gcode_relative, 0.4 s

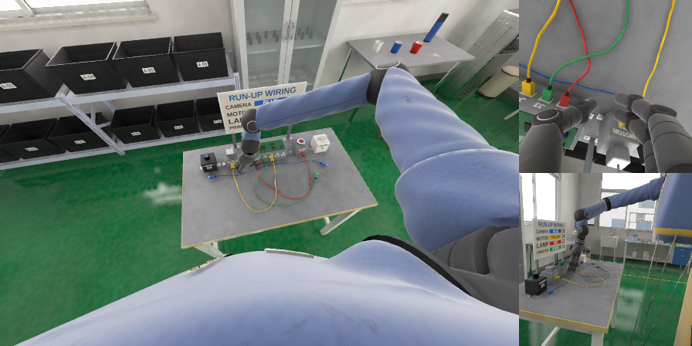R 663 8 94, 22 9 -97, -46 89 -2, 27, tips 0 -25 177, 15 24 178, -15 24 178. Camera 127 -11 881, 53 -4 -85, -9 -100 0

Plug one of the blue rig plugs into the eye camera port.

G91 G1 X-5.5 Y101.6 Z1.1 A-3.6 B10.1 C-9.7 S26.7
